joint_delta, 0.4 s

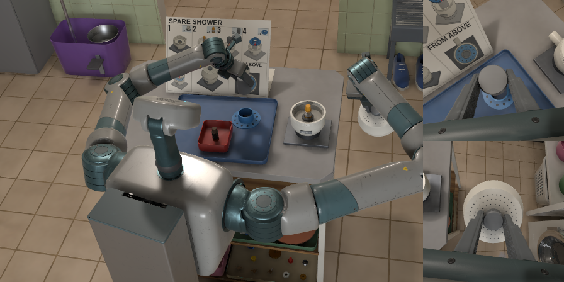R joints 95 57 -81 108 -109 88 -137, 685 -372 241, 47 -10 -88, 7 -99 15, 37. L joints 77 29 -65 98 -124 88 47, 754 115 181, 51 -13 -85, -24 -97 0, 49. Torso joints 655. Base. Camera -765 -624 1537, 62 37 -70, 42 -90 -11

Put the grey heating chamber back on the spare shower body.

R500501500501500500500490 L524382481441492498493490 B500500500
